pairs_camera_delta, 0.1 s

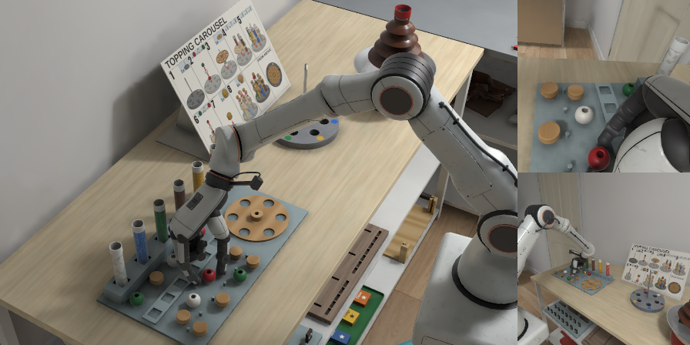R -112 221 1667, 18 91 38, -87 33 -36, 20, tips 21 37 177, 21 96 178, 9 61 106, -14 57 94, -31 56 85. Base. Camera 1290, 0 -76 -66

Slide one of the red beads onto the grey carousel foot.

position x=+0 y=+0 z=+0 grip=-4 thumb thumb_x=+0 thumb_y=+5 thumb_z=+0 index index_x=+0 index_y=-3 index_z=+0 middle middle_x=+0 middle_y=+0 middle_z=+0 ring ring_x=-1 ring_y=+0 ring_z=+0 little little_x=+1 little_y=+0 little_z=+0 | base forward=+0 left=+0 turn_left=+0.0
